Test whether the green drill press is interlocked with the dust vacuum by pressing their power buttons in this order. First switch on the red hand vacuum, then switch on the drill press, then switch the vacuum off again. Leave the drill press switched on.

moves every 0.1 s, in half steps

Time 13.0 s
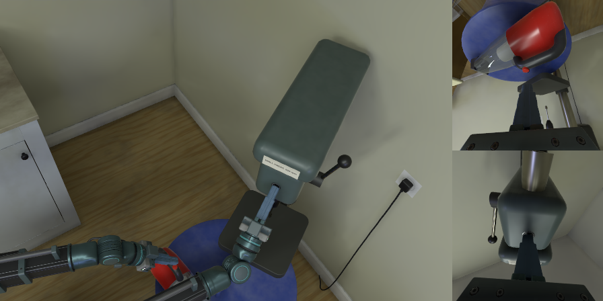C553 R552749410540451577411500546000e505780349 L484823383570570518476499597000e416780365

R493496491 L499516502496500511500
R481496470 L499524502496500518500
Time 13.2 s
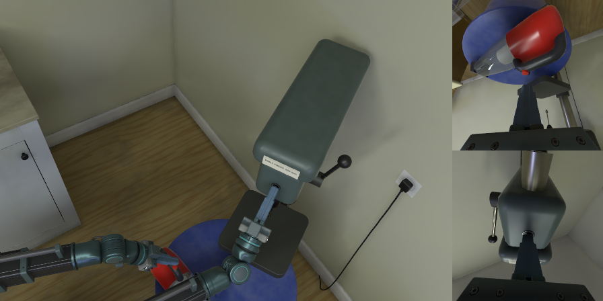C553 R551750409540451577411500546000e505780348 L484826383566573516476500597000e418780366

R470496448500500500540 L497528501495500519500
R463496433500500500540 L498526499495500519500
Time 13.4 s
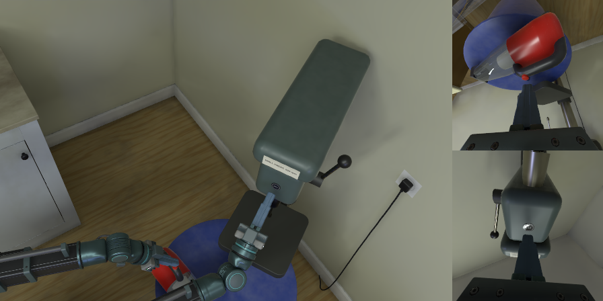C553 R548750403541451577411500546000e502780344 L484829383560578515476500597000e422780367

R460496428500500500540 L498522499496500518500
R461494432500500500540 L498516499496500516500
